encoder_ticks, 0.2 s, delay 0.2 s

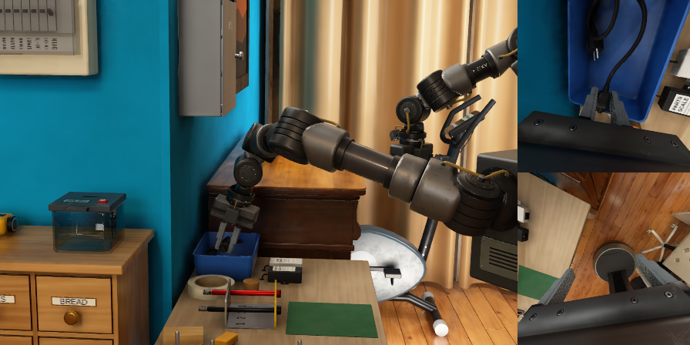R joints 148 -12 -132 96 -26 51 -154, 456 35 220, 0 0 -100, 0 -100 0, 110. L joints 114 35 -130 68 -68 11 79, 664 465 84, 22 19 -96, -66 -70 -29, 22. Torso joints 601. Camera -868 1378 600, 82 -54 -18, -55 -83 1
3730,1916,542,3138,1749,2626,292,110,3344,2451,567,2826,1279,2176,2941,22,601

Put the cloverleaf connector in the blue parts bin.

3731,1916,542,3138,1749,2628,292,110,3250,2425,588,2718,1299,2232,2822,1,600
